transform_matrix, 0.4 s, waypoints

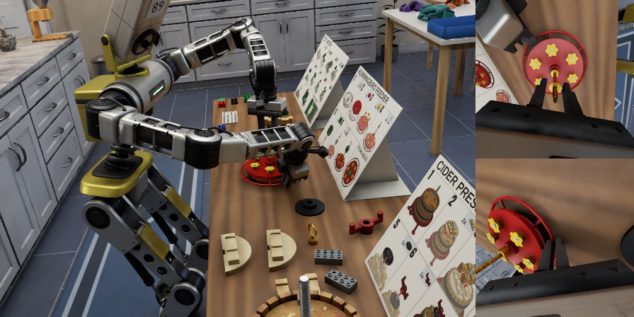R 487 -21 802, -28 38 -88, 52 -71 -47, 6. L 427 61 916, 0 0 -100, -97 25 0, 30. Base. Camera 688 -1250 1506, -24 86 -44, 97 22 -10
right matrix: 0.807 0.522 -0.276 0.487 0.590 -0.714 0.378 -0.021 0.000 -0.468 -0.884 0.802; gripper: 0.006
left matrix: -0.254 -0.967 -0.003 0.427 -0.967 0.254 0.003 0.061 -0.002 0.003 -1.000 0.916; gripper: 0.030
base: 0.000 0.000 0.000

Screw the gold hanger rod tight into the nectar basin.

right matrix: 0.809 0.518 -0.278 0.486 0.588 -0.716 0.377 -0.021 -0.004 -0.469 -0.883 0.801; gripper: 0.000
left matrix: 0.545 -0.839 -0.002 0.427 -0.839 -0.545 0.001 0.061 -0.002 0.001 -1.000 0.917
base: -0.001 0.000 0.000
